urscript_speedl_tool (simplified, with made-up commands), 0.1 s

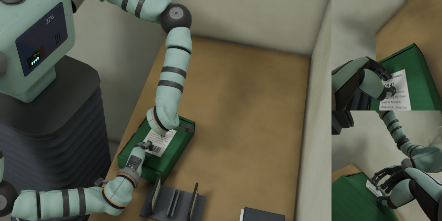R -56 1131 828, 33 67 66, 30 -74 60, 17, tips 11 25 104, 18 54 105, 3 54 105. L -5 1140 922, -4 100 1, 7 1 -100, 20, tips 10 -24 103, 17 -54 104, 4 -59 105. Base. Camera 1211, 0 75 66, 100 0 0

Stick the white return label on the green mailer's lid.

right: speedl(in_tool([0.000, 0.000, 0.000, 0.00, 0.00, 0.00]), a=5)
right: rq_move(185)
right: set_thumb([0.000, 0.000, 0.000])
right: set_index([0.000, 0.000, 0.000])
right: set_middle([0.000, 0.000, 0.000])
left: speedl(in_tool([0.000, 0.000, 0.000, 0.00, 0.00, 0.00]), a=5)
left: rq_move(174)
left: set_thumb([0.000, 0.000, 0.000])
left: set_index([0.000, 0.000, 0.000])
left: set_middle([0.000, 0.000, 0.000])
set_base([0.000, 0.000, 0.00])
